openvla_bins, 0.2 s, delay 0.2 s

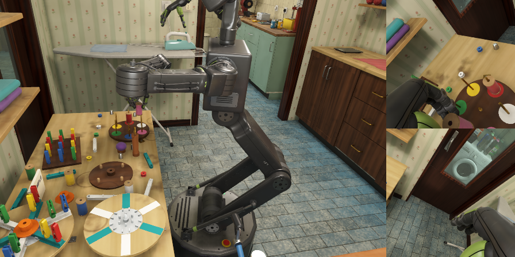R -105 -555 1464, -5 87 48, -100 -8 3, 96, tips 15 -12 123, 21 106 124, 4 106 125, -13 107 122, -28 104 102. L -237 -101 1188, -6 87 48, 98 13 -12, 21, tips 15 -28 124, 23 -64 125, 7 -63 125, -10 -43 56, -22 -41 51. Base. Camera 1437, 5 -87 -49

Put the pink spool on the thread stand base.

128 128 128 128 128 128 255 128 128 128 128 128 128 128 128 128 128 128 128 128 128 128 129 130 131 128 128 128 15 128 128 128 128 128 128 128 128 128 128 128 128 128 128 128 128 128 128
